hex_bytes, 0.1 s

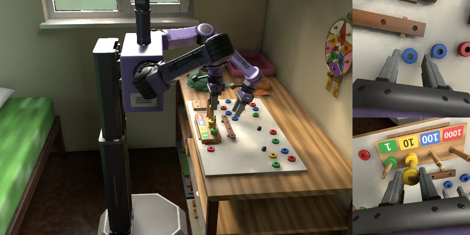R 174 754 1491, 0 100 0, -8 0 100, 31. L 311 860 1627, -34 94 -3, -8 0 100, 43. Base. Camera 920, 0 48 88, 100 0 0

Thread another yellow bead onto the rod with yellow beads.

8047F988D800800800FF87E38018468008008008BC800800800
